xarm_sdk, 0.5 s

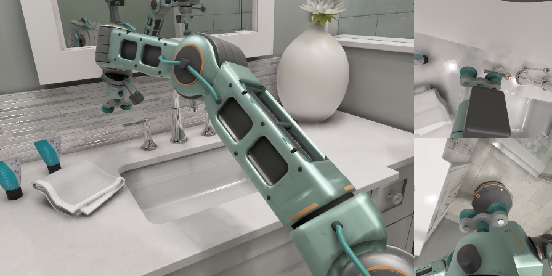R 458 11 1122, 0 0 -100, 0 -100 0, 40. L 509 826 1016, 41 41 -81, 71 -71 0, 40. Camera -232 329 1261, 88 29 -38, 30 -95 -4
right.set_servo_cartesian([458.4, 10.5, 1121.9, -180.0, 0.0, 0.0])
right.set_gripper_position(850)
left.set_servo_cartesian([509.3, 826.5, 1015.9, -179.9, -35.4, 44.9])
left.set_gripper_position(850)

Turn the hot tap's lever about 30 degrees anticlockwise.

right.set_servo_cartesian([458.4, 10.2, 1121.8, -180.0, 0.0, 0.0])
left.set_servo_cartesian([530.9, 846.3, 967.1, -179.9, -35.5, 44.9])
